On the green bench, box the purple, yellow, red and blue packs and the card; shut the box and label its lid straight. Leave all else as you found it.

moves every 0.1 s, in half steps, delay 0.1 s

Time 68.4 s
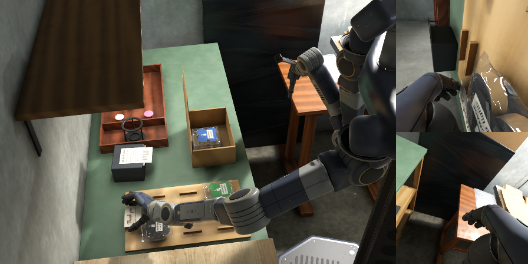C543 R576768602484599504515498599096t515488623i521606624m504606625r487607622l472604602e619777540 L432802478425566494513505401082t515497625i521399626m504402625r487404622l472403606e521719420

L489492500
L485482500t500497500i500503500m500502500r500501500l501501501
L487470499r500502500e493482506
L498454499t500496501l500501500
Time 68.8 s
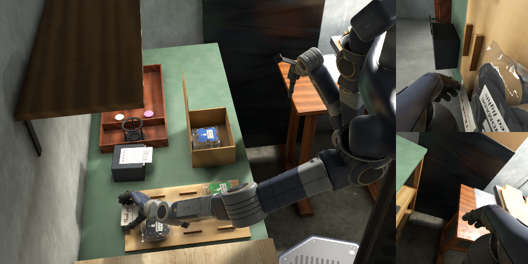C543 R576768602484599504515498599096t515488623i521606624m504606625r487607622l472604602e619777540 L429800478425566494513505401079t515496624i521400625m504404626r487406622l472406607e520717423

L516448502i499503501m500501500l500501501
L542450509t501496500i499504501
L569464516m500501500
L588474522
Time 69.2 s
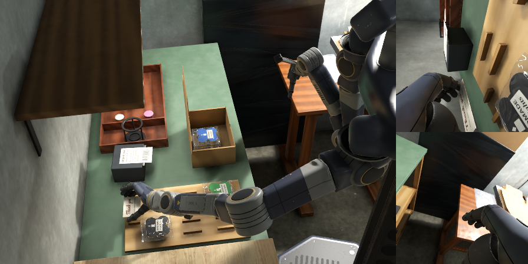C543 R576768602484599504515499599096t515488623i521606624m504606625r487607622l472604602e619777540 L435790480425566494513505401078t515496625i521400625m504405626r487408622l472407608e522713414

L598478525
L599480528
L599480528501500498500t500496500i500503500m500501500r500502500l500501500
L600482526
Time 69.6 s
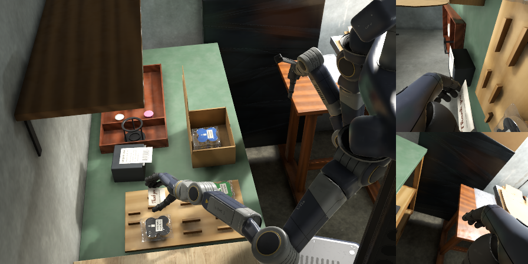C543 R576768602484599504515499599096t515488623i521606624m504606625r487607622l472604602e619777540 L458785486426566494513505401075t515494624i521402625m504406626r487408622l473408608e540736399

L601484527
L601484527i500504501m500502500r500501500l500501501
L601484527
L601484527
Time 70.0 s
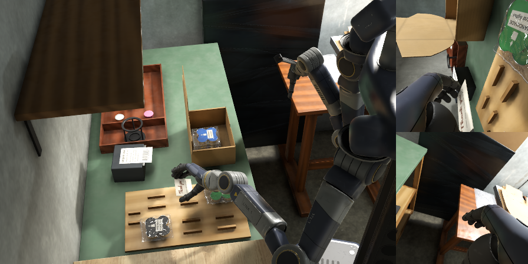C543 R576768602484599504515499599096t515488623i521606624m504606625r487607622l472604602e619777540 L477781491426567494513505401073t515493624i521402625m504407626r487410622l472408608e549745398

L601484529
L595484531
L581486540499502497500
L557490556
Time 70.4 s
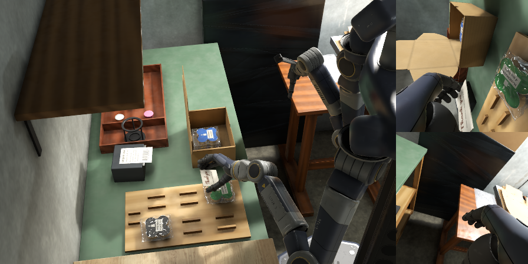C543 R576768602484599504515499599096t515488623i521606624m504606625r487607622l472604602e619777540 L498778497426567494513506401073t515493624i521402625m504408626r488410622l473409609e559755400

L529494575
L505498591
L491500600e448510593
L486500602e440494592
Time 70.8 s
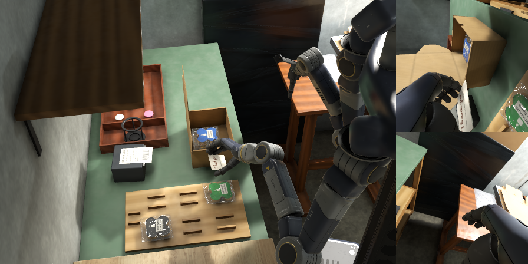C543 R576768602484599504515498599096t515488623i521606624m504606625r487607622l472604602e619777540 L502777517427568494512504401073t515493624i521402625m504408626r487410622l473409609e552762421

L484498602e441484590
L486498602e447476591
L486498602e452470590
L485496604502502501500e460464592
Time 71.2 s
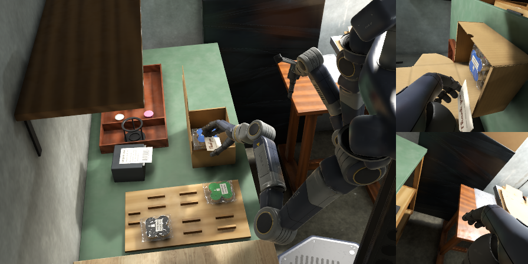C543 R576768602484599504515498599096t515488623i521606624m504606625r487607622l472604602e619777540 L498777540427568493513504401073t515493624i521402625m504408626r487410622l473409609e540757441

L484496602e469462589
L484496595e479462587
L488496582e487466573
L491496559
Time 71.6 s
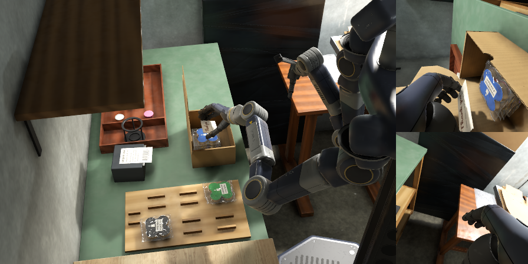C543 R576768602484599504515499599096t515488623i521606624m504606625r487607622l472604602e619776540 L496777559427568494512504401073t515493624i521402625m504408626r488410622l473409609e535751456

L492496534
L495496511503502499500
hold
L499498497502500501500
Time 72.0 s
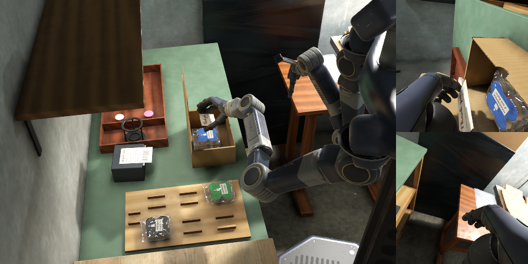C543 R576768602484599504515499599096t515488623i521606624m504606625r487607622l472604602e619776540 L494777565427568495511505401073t515493624i521402625m504408626r487410622l473409609e535747464

hold
hold
L502498496
L502500496
L502516496
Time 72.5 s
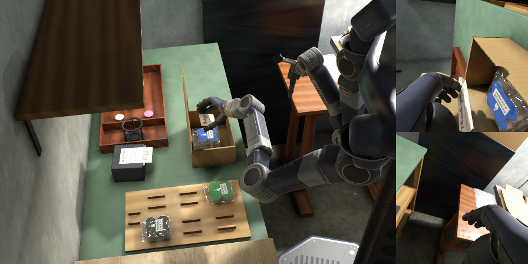C543 R576768602484599504515499599096t515488623i521606624m504606625r487607622l472604602e619776540 L494777565427568495512505401073t515493624i521402625m504408626r487410622l473409609e535748464

L501536498
L501552498
L503560497
L503548497
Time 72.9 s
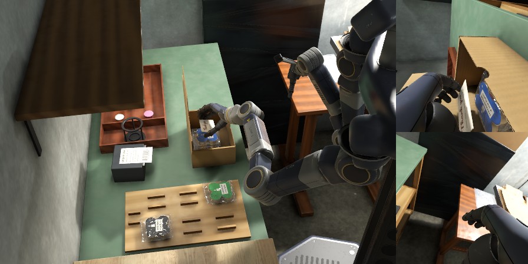C543 R576768602484599504515499599096t515488623i521606624m504606625r487607622l472604602e619776540 L494786565427568495512505401073t515493624i521402625m504408626r487410622l473409609e537750464

L501530498
L501512498
hold
hold
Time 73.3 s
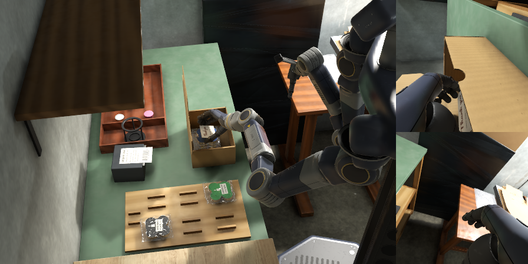C543 R576768602484599504515499599096t515488623i521606624m504606625r487607622l472604602e619776540 L494792565427568495512505401073t514493624i521403626m504408626r487410622l473409609e539752464

hold
L501500498
Lt501496500r500501500
L501498498t501501501i500501500m500498500r500497500l500497499
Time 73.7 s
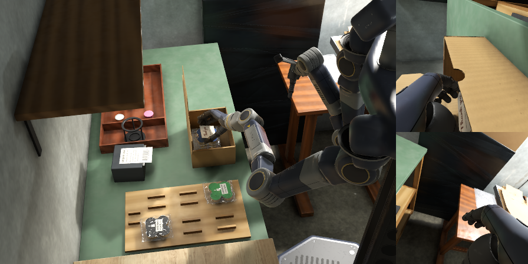C543 R576768602484599504515499599096t515488623i521606624m504606625r487607622l472604602e619776540 L494792565427568495512505401073t514493624i521403626m504408626r487410622l473409609e539752464

L501496498t501511501i500496500m500492500r500490500l500491496
L501494498t501516500i500494500m500487500r500485500l500489495
L501492498t501516498i500493499m500489500r500488499l499490495
L503484497r500493499
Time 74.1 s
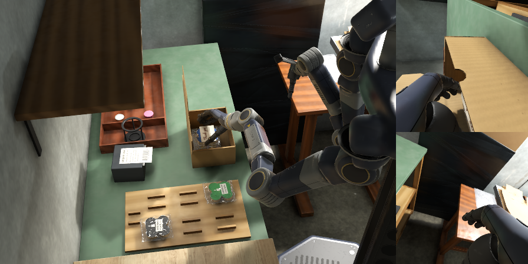C543 R576768602484599504515499599096t515488623i521606624m504606625r487607622l472604602e619776540 L494791565427568495512505401095t515507625i521397625m504397626r487397622l473400605e539752464

L505472498t500504499
L507454499r500499500e485484500
L512438498
L522432490502500501500
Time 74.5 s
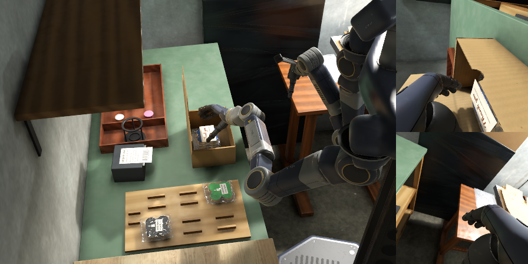C543 R576768602484599504515499599096t515488623i521606624m504606625r487607622l472604602e619776540 L495784565427568495512505401096t515513623i521394624m504394626r487393621l472396602e537751464

L533436477506500502500
L546444463508498506500
L556452449512498507500
L551456441514500508500
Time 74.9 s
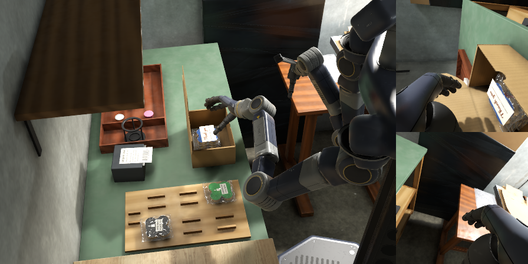C543 R576768602484599504515499599096t515488623i521606624m504606625r487607622l472604602e619777540 L505770558425566499511512401096t515513623i521394624m504394626r487393621l472396602e537753457

L534456438515500506500e516526442
L505454437517500505500e512520436
L477450436519502506500e512516429
L463450437520502504500e515512428
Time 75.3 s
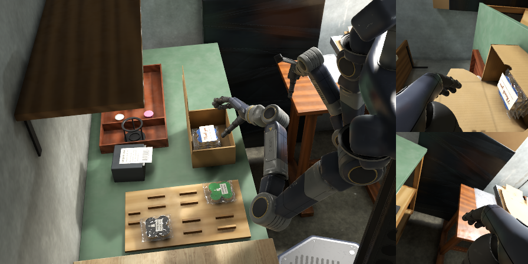C543 R576768602484599504515499599096t515488623i521606624m504606625r487607622l472604602e619777540 L508761547422562507510524403096t515513623i521394624m504394626r487393621l472396602e540758447

L461452443520502504500e514506434
L469462455516502504500
L480474470510500502500
L491486485
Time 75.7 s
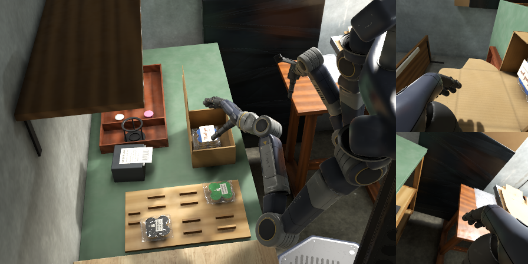C543 R576768602484599504515499599096t515488623i521606624m504606625r487607622l472604602e619777540 L500751536420558517507537407096t515513623i521394624m504394626r487393621l472396602e543760432

hold
hold
hold
L501500498
B498493504
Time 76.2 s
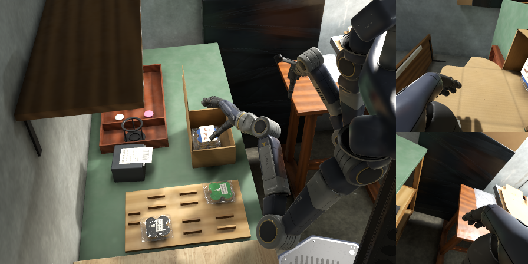C543 R576768602484599504515499599096t515488623i521606624m504606625r487607622l472604602e619777540 L499750535421558517508537408096t515513623i521394624m504394626r487393621l472396602e544759431

B494480512
B490466521
B488455527
B486447531
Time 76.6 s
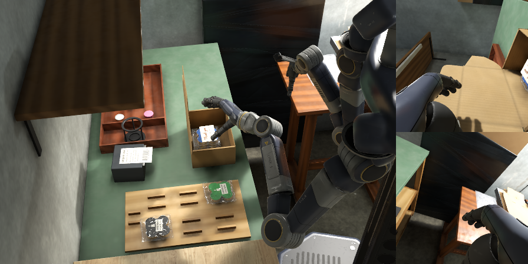C543 R575768606484599504512498599096t515488623i521606624m504606625r487607622l472604602e621777547 L501751537420558514511538408096t515513623i521394624m504394626r487393621l472396602e550759435

B485445532
B486449531
B488456527
B491467520
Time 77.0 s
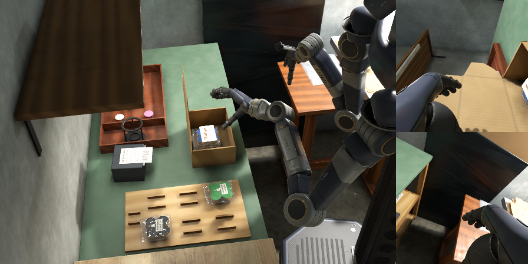C543 R576768625484599502503499600096t515488623i521606624m504606625r487607622l472604602e627777568 L509750549419558506520537409096t515513623i521394624m504394626r487393621l472396602e566759450

B495482512
hold
hold
hold
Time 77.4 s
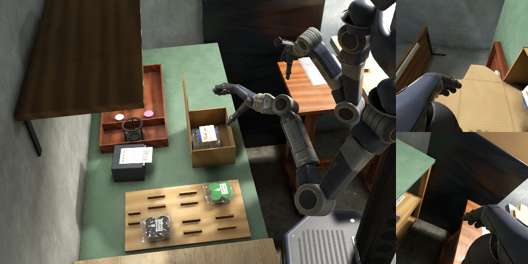C543 R575768632484599501498499600096t515488623i521606624m504606625r487607622l472604602e628777577 L511750553419558503524537410096t515513623i521394624m504394626r487393621l472396602e573759456

hold
hold
hold
hold
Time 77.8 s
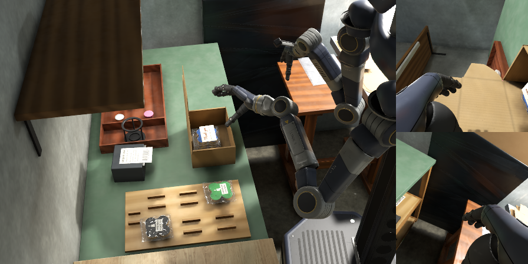C543 R575768630484599501498499600096t515488623i521606624m504606625r487607622l472604602e628777576 L511750551419558503523537410096t515513623i521394624m504394626r487393621l472396602e572759456

hold
hold
R503508499e499508502 L503508499e500508500
R502524501e500524500 L503522499e500524500
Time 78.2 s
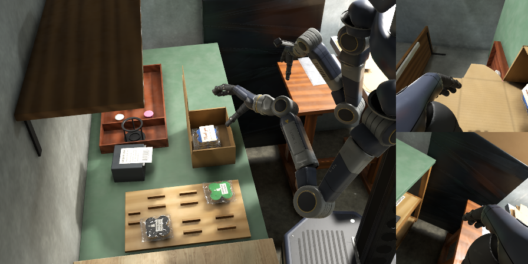C543 R575768630484599501498499600096t515488623i521606624m504606625r487607622l472604602e628777576 L511750552419558503523537410096t515513623i521394624m504394626r487393621l472396602e572759456

R503540499e501536498 L503538499e502538501
R503548499e507542494 L502548501e504546500
R501548498e507542494 L502550501e504546500
R501544498e502540496 L503544499e503544499
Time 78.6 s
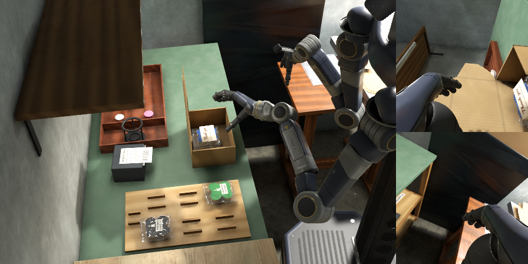C543 R575778630484599501498499600096t515488623i521606624m504606625r487607622l472604602e629786575 L511760552419558503523537410096t515513623i521394624m504394626r487393621l472396602e573769456

R503538499e497542503 L501538498e498540499
R502524501e485542515 L501524498e491532501
R502508501e488524514 L503508499e491516501
hold
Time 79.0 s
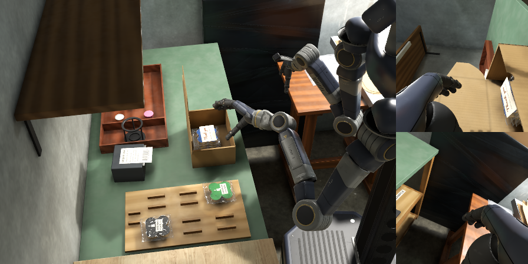C543 R575785630484599501498499600096t515488623i521606624m504606625r487607622l472604602e628793576 L511767552419558503524537410096t515513623i521394624m504394626r487393621l472396602e572776456

hold
hold
hold
hold
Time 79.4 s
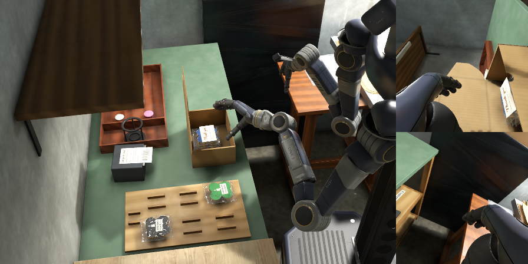C543 R575785631484599501498499600096t515488623i521606624m504606625r487607622l472604602e628793577 L511767552419558503523537410096t515513623i521394624m504394626r487393621l472396602e572776456

Li501500500r500504501
Lm501500499r500526500l501512505
Li502500500r501558480l505543503
Lm502500500r502558453l507562480
Lr503532449l506547455
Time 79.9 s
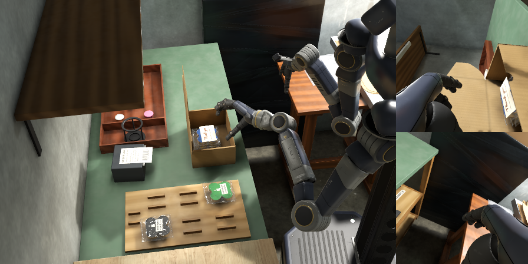C543 R575785631484599501498499600096t515488623i521606624m504606625r487607622l472604602e628793577 L511767552419558503523537410096t515513623i523394624m505394625r488442610l475429608e572776456

Li501500500r501507468l502519458
hold
Lr500500498l501500496
Lr500500499l501500498
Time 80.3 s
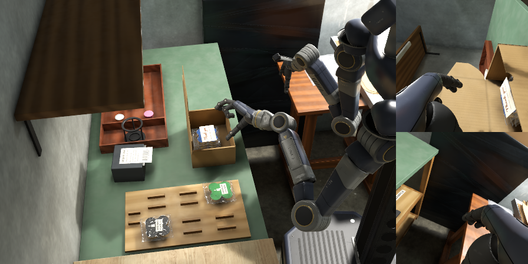C543 R575785631484599501498499600096t515488623i521606624m504606625r487607622l472604602e628793577 L511767552419558503523537410096t515513623i524394624m506394625r490460567l479462562e572776456

Rr500497501
Ri501500500m501500500r500476499l501488505
Ri502500500m502500500r501442481l504457504 Ll500499499
Ri502500500r502442455l507438480
Rr502466452l505453456
